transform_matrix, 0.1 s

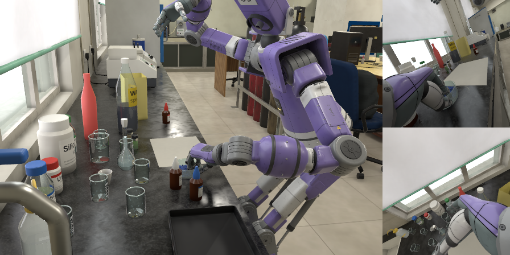R 459 -52 1266, 17 80 -57, 86 -41 -32, 96, tips 15 -12 123, 21 106 124, 4 106 125, -13 107 122. L 395 220 824, 12 -45 -88, -65 63 -42, 0, tips 16 -39 124, 22 -53 126, 4 -49 122, -13 -52 123. Camera 591 1204 1302, -16 -93 -32, -99 16 2
right matrix: 0.486 0.856 0.173 0.459 0.432 -0.408 0.804 -0.052 0.759 -0.317 -0.569 1.266; gripper: 0.096; thumb: 0.015 -0.012 0.123; index: 0.021 0.106 0.124; middle: 0.004 0.106 0.125; ring: -0.013 0.107 0.122
left matrix: -0.746 -0.654 0.125 0.395 -0.630 0.632 -0.451 0.220 0.216 -0.415 -0.884 0.824; gripper: 0.000; thumb: 0.016 -0.039 0.124; index: 0.022 -0.053 0.126; middle: 0.004 -0.049 0.122; ring: -0.013 -0.052 0.123

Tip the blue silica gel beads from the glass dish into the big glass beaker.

left matrix: -0.746 -0.654 0.126 0.395 -0.630 0.631 -0.452 0.220 0.216 -0.417 -0.883 0.824; thumb: 0.020 -0.076 0.102; index: 0.018 -0.028 0.113; middle: 0.005 -0.043 0.119; ring: -0.012 -0.044 0.119
